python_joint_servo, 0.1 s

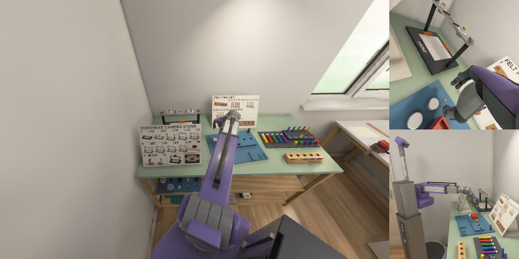R joints 69 88 103 31 -67 -59, 369 -563 964, 0 0 -100, 96 -29 0, 50, tips 15 15 122, 24 80 123, 6 80 123, -9 31 79, -18 32 70. Torso joints 683. Base. Head -49 44. Camera 10 107 1667, 48 -54 -69, -75 -66 0
arm.servo_j([1.205, 1.540, 0.103, 0.545, -1.162, -1.033])
arm.gripper.move(0.050)
arm.move_thumb(0.015, 0.015, 0.122)
arm.move_index(0.024, 0.080, 0.123)
arm.move_middle(0.006, 0.080, 0.123)
arm.move_ring(-0.009, 0.031, 0.079)
arm.move_little(-0.018, 0.032, 0.070)
torso.move(0.683)
base.move(0.000, 0.000, 0.000)
head.move(-0.847, 0.759)

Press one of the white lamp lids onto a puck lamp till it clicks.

arm.servo_j([1.213, 1.464, 0.112, 0.588, -1.140, -1.150])
arm.move_middle(0.006, 0.079, 0.123)
arm.move_ring(-0.009, 0.031, 0.078)
arm.move_little(-0.018, 0.033, 0.070)
